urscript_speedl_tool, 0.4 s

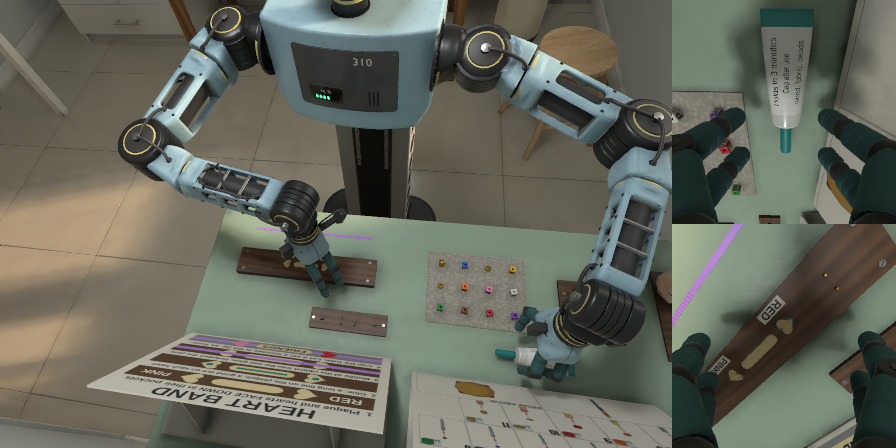R -130 804 380, 0 100 0, 57 0 -82, 112, tips 19 -66 131, 19 66 131, -19 66 131, -19 -66 131. L 268 798 191, -14 99 2, -15 0 -99, 56, tips 19 34 131, 19 -38 132, -19 -38 132, -19 38 132. Base. Camera 862, -9 86 50, 99 10 0

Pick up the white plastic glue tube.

speedl(in_tool([0.000, 0.000, 0.000, 0.00, 0.00, 0.00]), a=5) # right
rq_move(0) # right
set_thumb([0.000, 0.000, 0.000]) # right
set_index([0.000, 0.000, 0.000]) # right
set_middle([0.000, 0.000, 0.000]) # right
set_ring([0.000, 0.000, 0.000]) # right
speedl(in_tool([0.000, 0.000, 0.000, 0.00, 0.00, 0.00]), a=5) # left
rq_move(146) # left
set_thumb([0.000, -0.009, 0.000]) # left
set_index([0.000, 0.003, 0.000]) # left
set_middle([0.000, 0.001, 0.000]) # left
set_ring([0.000, -0.003, 0.000]) # left
set_base([0.000, 0.000, 0.000])
